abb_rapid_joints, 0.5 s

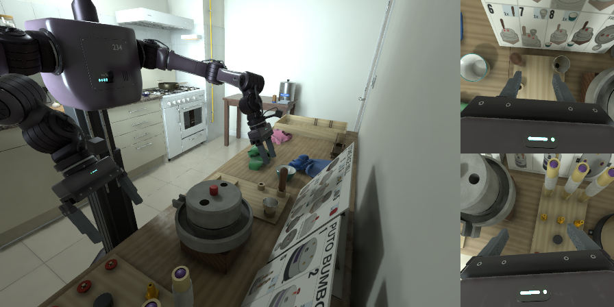R joints 66 78 -79 117 -52 -20 -74, 505 -292 223, 49 13 -86, 26 -97 0, 110. L joints 72 36 -76 72 -64 -27 -66, 669 205 198, 43 -1 -90, -2 -100 0, 58. Torso joints 844. Base. Camera 887 -483 537, -45 79 -42, 87 49 1
T_ROB_R: MoveAbsJ [66.4,77.6,-78.7,117.2,-52.2,-20.4,-74.4], vmax, fine, tool0;
T_ROB_R: g_MoveTo 110.0;
T_ROB_L: MoveAbsJ [71.9,36.0,-76.4,72.1,-63.8,-27.1,-65.6], vmax, fine, tool0;
T_ROB_L: g_MoveTo 57.5;
Set_torso [843.5];
Set_base [0.0,0.0,0.0];

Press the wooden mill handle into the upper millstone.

T_ROB_R: MoveAbsJ [66.4,77.7,-78.7,117.3,-52.2,-20.4,-74.4], vmax, fine, tool0;
T_ROB_L: MoveAbsJ [71.0,37.4,-77.0,64.7,-59.4,-24.4,-70.6], vmax, fine, tool0;
Set_base [0.0,0.1,0.0];
